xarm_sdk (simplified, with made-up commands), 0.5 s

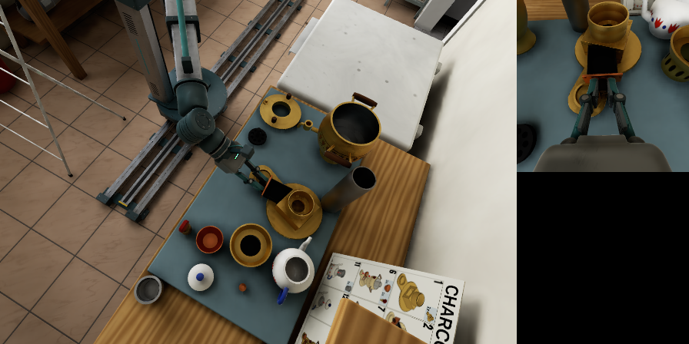R 693 -569 49, 83 1 -56, 1 -100 -1, 15. Camera 745 -833 718, -10 39 -91, 88 47 11
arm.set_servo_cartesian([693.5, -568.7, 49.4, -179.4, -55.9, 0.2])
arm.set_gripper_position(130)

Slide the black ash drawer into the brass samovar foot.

arm.set_servo_cartesian([689.2, -568.5, 53.1, -179.4, -55.9, 0.2])
arm.set_gripper_position(283)
